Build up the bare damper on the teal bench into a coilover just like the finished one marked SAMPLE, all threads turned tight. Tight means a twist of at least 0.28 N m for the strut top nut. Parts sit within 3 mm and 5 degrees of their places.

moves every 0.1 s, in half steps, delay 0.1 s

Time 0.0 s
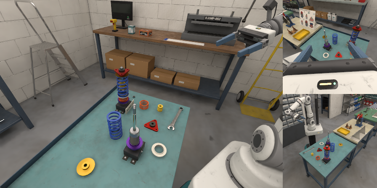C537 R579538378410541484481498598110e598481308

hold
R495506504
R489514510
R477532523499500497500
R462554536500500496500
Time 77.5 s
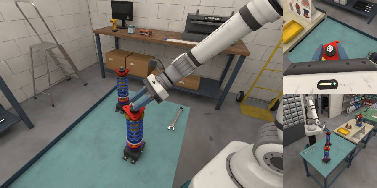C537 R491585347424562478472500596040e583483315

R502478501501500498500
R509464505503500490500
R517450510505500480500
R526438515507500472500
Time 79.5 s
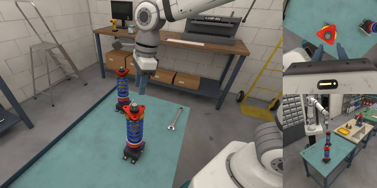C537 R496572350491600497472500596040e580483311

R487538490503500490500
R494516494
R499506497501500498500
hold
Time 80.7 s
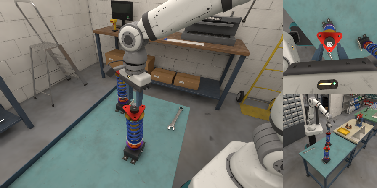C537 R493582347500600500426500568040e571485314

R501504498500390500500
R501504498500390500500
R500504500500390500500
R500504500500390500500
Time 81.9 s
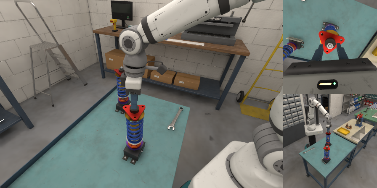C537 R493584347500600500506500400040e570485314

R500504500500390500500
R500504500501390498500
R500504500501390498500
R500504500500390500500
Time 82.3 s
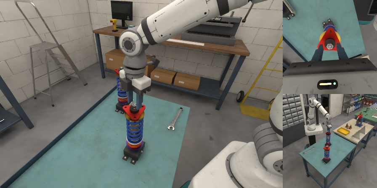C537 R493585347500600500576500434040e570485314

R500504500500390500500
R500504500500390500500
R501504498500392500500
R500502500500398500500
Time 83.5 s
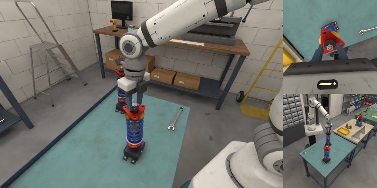C537 R493587347500600500569500573040e569485314

hold
hold
hold
hold
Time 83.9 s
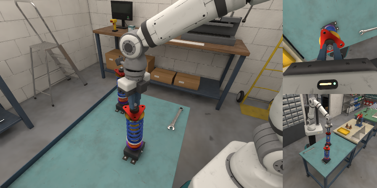C537 R493587347500600500568500573018e569485314

R500498500500508500500
R500498500500544500500
R500498500500586500500
R500498500500608500500
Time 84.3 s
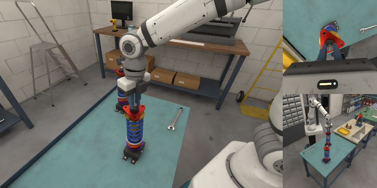C537 R493587347500600500582500557018e569485314

R500498500500612500500
R500498500500612500500
R500498500500612500500
R500498500500610500500
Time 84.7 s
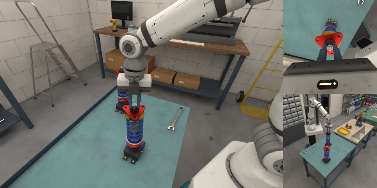C537 R493587347500600500598500480018e569485314

R500498500500610500500
R500498500502612501500
R500498500502612501500
R500498500499612502500
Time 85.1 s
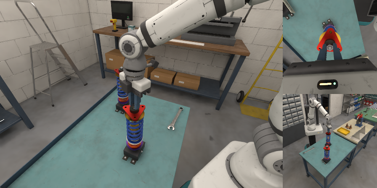C537 R493587347500600500554500416018e569485314

R500498500499612502500
R500498500502612501500
R500498500502612501500
R500498500502612501500
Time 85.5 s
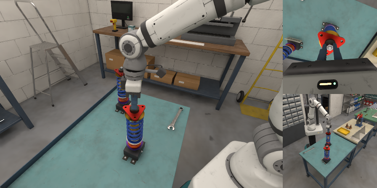C537 R493587347500600500486500401018e569485314

R500498500499612502500
R500498500501612503500
R500498500502612501500
R500498500500612500500
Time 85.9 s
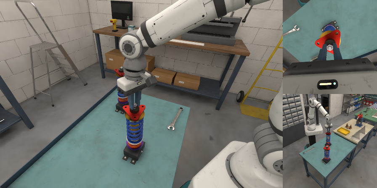C537 R493587347500600500419500442018e569485314

R500498500500612500500
R500498500500612500500
R500498500501612503500
R500498500502612501500
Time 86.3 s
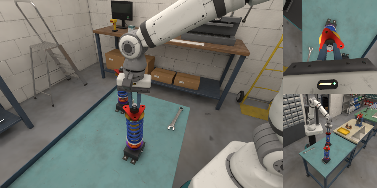C537 R493587347500600500402500518018e569485315

R500498500500612500500
R500500500499612502500
R500500500502610501500
R500500500502610501500
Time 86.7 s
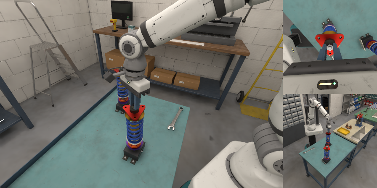C537 R493587347500600500445500584018e569485315

R500500500500604500500
R500500500500568500500
hold
R500498500502504501500
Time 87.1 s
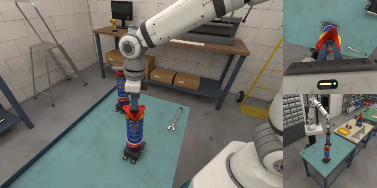C537 R493587347500600500510500599018e569486315

hold
hold
R500498500500500500500
hold
R500498500500500500510
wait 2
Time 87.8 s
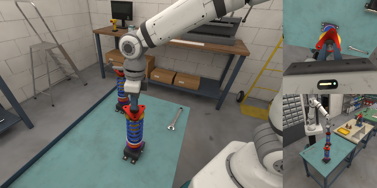C537 R493587347500600500512500599018e569485315

hold
hold
hold
R501500498500476500500
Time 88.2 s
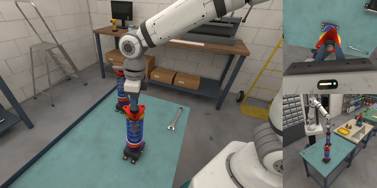C537 R493587347500600500512500599028e569485314

R501500498500434500500
R500500500500402500500
R500500500500390500500
R500500500500388500500
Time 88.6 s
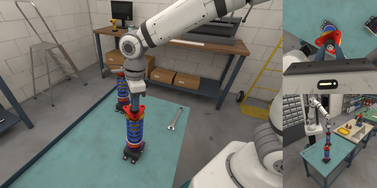C537 R493587347500600500463500593028e569485314

R500500500500388500500
R500500500500388500500
R500500500500388500500
R500500500501388498500
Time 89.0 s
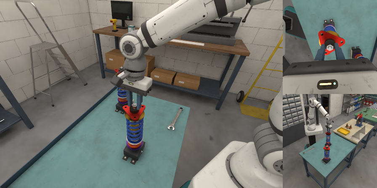C537 R493587347500600500404500527028e569485314

R500500500501388498500
R500500500500388500500
R500500500498390499500
R500498500501390498500
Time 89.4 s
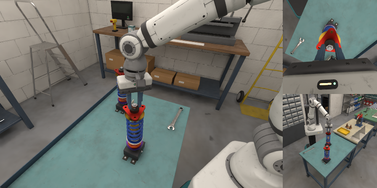C537 R493587347499600500409500458028e569485314

R500500500501388498500
R500500500500388500500
R502500501500388500500
R500500500500388500500
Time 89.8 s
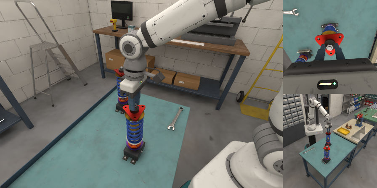C537 R493587347500600500467500406028e569485314

R500498500501388498500
R500498500501390498500
R500500500500390500500
R501500498500388500500
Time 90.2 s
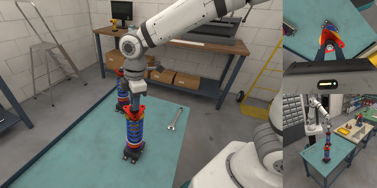C537 R493587347500600500554500416028e569485314

R500500500500388500500
R500500500501388498500
R500500500501388498500
R500500500500388500500
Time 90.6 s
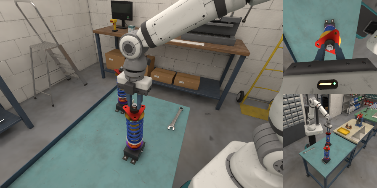C537 R493587347500600500598500481028e569485314

R500498500500390500500
R500498500500414500500
R500500500500456500500
R500500500500486500500
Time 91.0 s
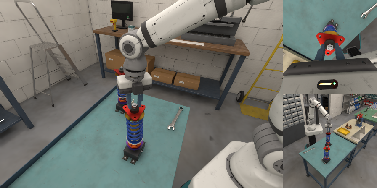C537 R493587347500600500593500537028e569485314

hold
hold
R500500500500502500472
hold
hold
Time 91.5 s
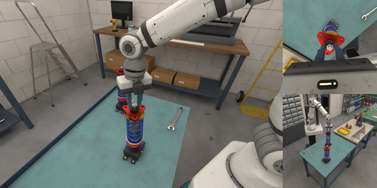C537 R493587347500600500592500539025e569485314

hold
hold
hold
R500500500500524500500
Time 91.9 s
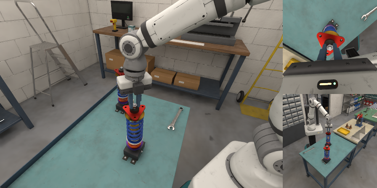C537 R493587347500600500592500539018e569485314

R500500500500566500500
R500500500500598500500
R500500500500610500500
R500500500500612500500
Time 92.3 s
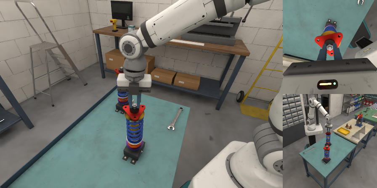C537 R493587347500600500598500480018e569485315

R500500500499612502500
R500500500499612502500
R500500500500612500500
R500500500500612500500
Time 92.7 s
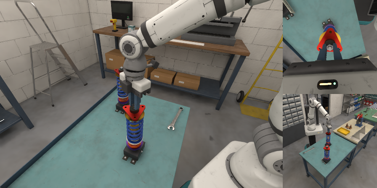C537 R493587347500600500553500415018e569485315

R500500500500612500500
R500500500500612500500
R500500500502610501500
R500500500502610501500
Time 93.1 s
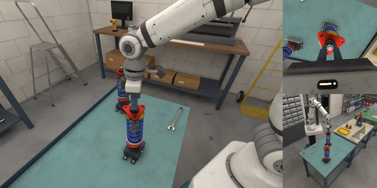C537 R493587347500600500476500403018e569485315

R500500500500612500500
R500500500500612500500
R500500500500612500500
R500500500502612501500
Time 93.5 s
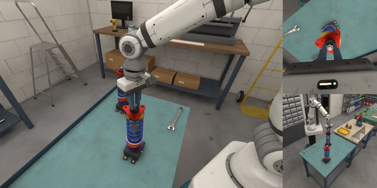C537 R493587347500600500419500442018e569486315

R500500500502612501500
R500500500499612502500
R500500500499612502500
R500500500502612501500
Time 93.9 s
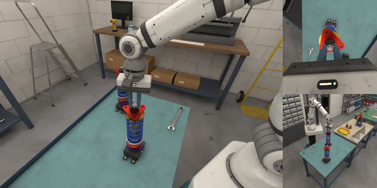C537 R493587347500600500402500519018e569486315

R500500500502610501500
R500500500502610501500
R500500500499612502500
R500500500501612503500
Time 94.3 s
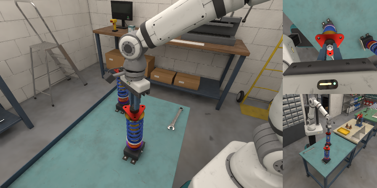C537 R493587347500600500445500584018e569486315

R500500500502612501500
R500500500500588500500
R500500500500544500500
R500500500500512500500
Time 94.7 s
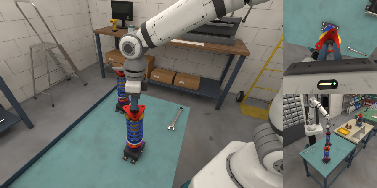C537 R493587347500600500512500599018e569486315

hold
hold
R500500500500500500510
hold
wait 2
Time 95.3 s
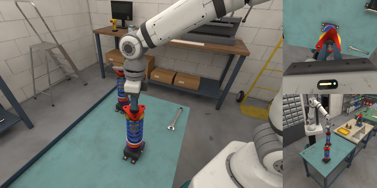C537 R493587347500600500512500599018e569486315

hold
hold
R500500500500476500500
R500498500500434500500
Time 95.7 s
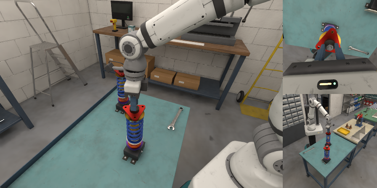C537 R493587347500600500511500599028e569486315

R500498500500402500500
R501500498500390500500
R501500498500388500500
R500500500500388500500
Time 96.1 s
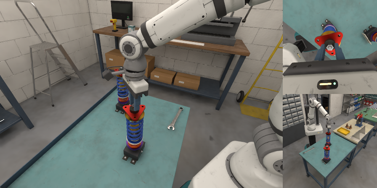C537 R493587347500600500445500583028e569485315

R500500500500388500500
R500500500500388500500
R500500500500388500500
R500500500501388498500
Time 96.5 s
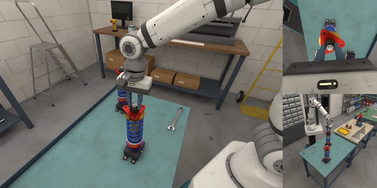C537 R493587347500600500400500508028e569485314

R500500500501388498500
R500498500500390500500
R500498500500390500500
R500500500500388500500
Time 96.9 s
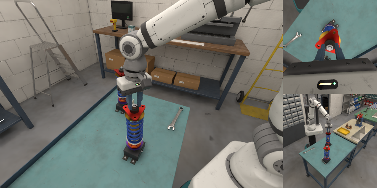C537 R493587347500600500425500434028e569485314

R500500500501388498500
R500500500501388498500
R500500500500388500500
R500500500500388500500
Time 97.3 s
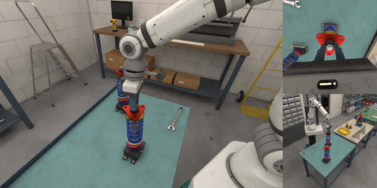C537 R493587347500600500486500401028e569485314

R500500500500390500500
R500500500501390498500
R500500500501388498500
R500500500500388500500
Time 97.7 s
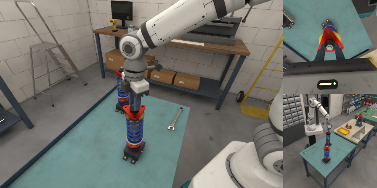C537 R493588347500600500562500421028e569485314

R500498500500388500500
R500498500500388500500
R500500500501388498500
R500500500501390498500
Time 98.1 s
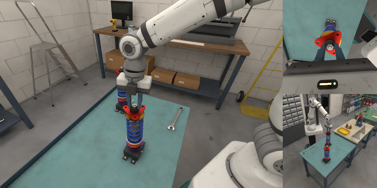C537 R493587347500600500600500490028e569485315

R500500500500414500500
R500500500500454500500
hold
hold
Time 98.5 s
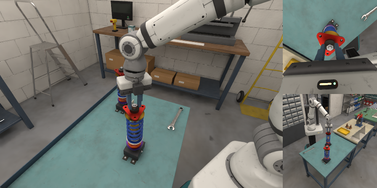C537 R493588347500600500592500540028e569486315

hold
R502498501500502500472
hold
hold
hold
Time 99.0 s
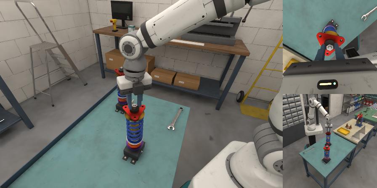C537 R493587347500600500592500539023e569485314

R501500498
hold
R501500498500524500500
R501500498500566500500
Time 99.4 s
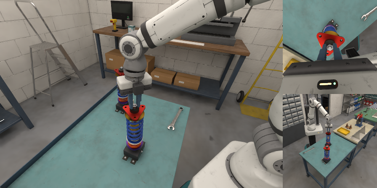C537 R493587347500600500593500537018e569485314

R501500498499598502500
R501500498499610502500
R501500498500612500500
R501500498500612500500
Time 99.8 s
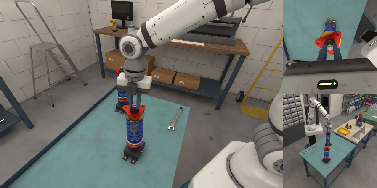C537 R493587347500600500595500470018e569485314

R500500500499612502500
R500500500499612502500
R500500500500612500500
R500500500500612500500
